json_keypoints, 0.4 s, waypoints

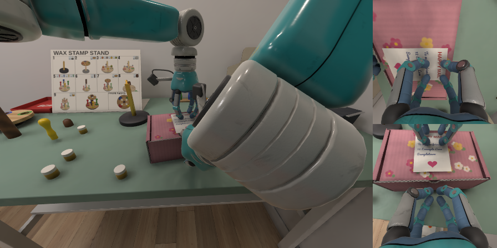R 389 -41 912, 73 6 -68, -38 -79 -48, 14, tips 0 -13 123, 13 0 123, 0 14 124, -13 0 123. L 527 -21 936, 1 0 -100, 57 82 0, 33, tips 0 24 123, 23 0 123, 0 -23 123, -24 0 123. Base. Head -3 30. Camera 165 -5 1104, 87 -5 -50, -5 -100 0
{"right": {"points": [301.2, -48.2, 993.4, 395.7, -27.9, 920.4, 382.7, -54.6, 904.0], "thumb": [0.0, -13.3, 122.9], "index": [13.5, 0.0, 123.3], "middle": [0.0, 14.0, 123.6], "ring": [-13.0, 0.0, 123.4]}, "left": {"points": [526.6, -20.5, 1055.8, 542.5, 1.1, 935.8, 512.2, -42.7, 935.7], "thumb": [0.0, 23.6, 122.9], "index": [23.1, 0.0, 123.3], "middle": [0.0, -23.1, 123.3], "ring": [-23.8, 0.0, 122.9]}, "base": [0.0, 0.0, 0.000], "head": [-0.054, 0.524]}

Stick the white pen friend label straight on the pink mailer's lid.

{"right": {"points": [313.1, -47.0, 984.2, 407.5, -26.5, 911.1, 394.5, -53.2, 894.7], "thumb": [0.0, -13.4, 122.9], "index": [14.0, 0.0, 123.0], "middle": [0.0, 14.4, 124.1], "ring": [-12.9, 0.0, 123.4]}, "left": {"points": [528.5, -19.0, 1044.6, 543.9, 5.1, 924.3, 510.3, -43.6, 924.8], "thumb": [0.0, 29.6, 125.9], "index": [23.3, 0.0, 123.5], "middle": [0.0, -23.5, 123.4], "ring": [-30.4, 0.0, 125.1]}}
